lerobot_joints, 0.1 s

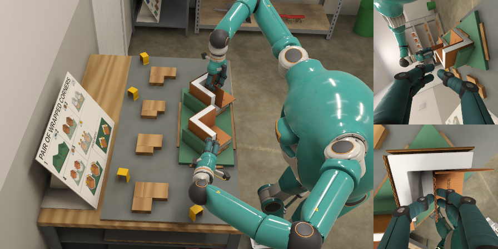R joints 96 106 -63 135 -73 87 18, 345 -321 143, -3 -3 -100, -81 -59 4, 2, tips 0 -11 144, 12 8 146, -12 8 147. L joints 94 75 -73 102 -10 57 67, 447 56 215, -28 -93 -24, 41 11 -90, 5, tips 0 11 145, 12 -10 147, -12 -11 147. Torso joints 407. Base. Camera 687 930 1228, -13 -69 -71, -99 15 4
{"right_j1.pos": 96.4, "right_j2.pos": 105.7, "right_j3.pos": -63.3, "right_j4.pos": 135.0, "right_j5.pos": -73.2, "right_j6.pos": 86.9, "right_j7.pos": 18.0, "right_grip.pos": 1, "right_thumb_x.pos": 0.0, "right_thumb_y.pos": -10.7, "right_thumb_z.pos": 144.5, "right_index_x.pos": 11.5, "right_index_y.pos": 8.3, "right_index_z.pos": 146.4, "right_middle_x.pos": -11.5, "right_middle_y.pos": 8.1, "right_middle_z.pos": 146.8, "left_j1.pos": 94.0, "left_j2.pos": 74.6, "left_j3.pos": -73.0, "left_j4.pos": 101.6, "left_j5.pos": -9.9, "left_j6.pos": 57.2, "left_j7.pos": 67.0, "left_grip.pos": 4, "left_thumb_x.pos": 0.0, "left_thumb_y.pos": 11.2, "left_thumb_z.pos": 145.4, "left_index_x.pos": 11.5, "left_index_y.pos": -10.5, "left_index_z.pos": 146.6, "left_middle_x.pos": -11.5, "left_middle_y.pos": -10.7, "left_middle_z.pos": 146.7, "t1.pos": 406.9, "forward.pos": 0.0, "left.pos": 0.0, "turn_left.pos": 0.0}

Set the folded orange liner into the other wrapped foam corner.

{"right_j1.pos": 96.8, "right_j2.pos": 105.9, "right_j3.pos": -62.9, "right_j4.pos": 134.9, "right_j5.pos": -72.5, "right_j6.pos": 87.5, "right_j7.pos": 17.9, "right_grip.pos": 15, "right_thumb_x.pos": 0.0, "right_thumb_y.pos": -24.7, "right_thumb_z.pos": 145.5, "right_index_x.pos": 11.5, "right_index_y.pos": 21.3, "right_index_z.pos": 146.4, "right_middle_x.pos": -11.5, "right_middle_y.pos": 22.1, "right_middle_z.pos": 146.8, "left_j1.pos": 102.3, "left_j2.pos": 72.9, "left_j3.pos": -76.3, "left_j4.pos": 113.3, "left_j5.pos": -24.8, "left_j6.pos": 39.9, "left_j7.pos": 69.6, "left_grip.pos": 0, "left_thumb_x.pos": 0.0, "left_thumb_y.pos": 6.2, "left_thumb_z.pos": 145.4, "left_index_x.pos": 11.5, "left_index_y.pos": -5.5, "left_index_z.pos": 146.6, "left_middle_x.pos": -11.5, "left_middle_y.pos": -5.7, "left_middle_z.pos": 146.7, "t1.pos": 407.1, "forward.pos": 0.3, "left.pos": 0.0, "turn_left.pos": 0.0}
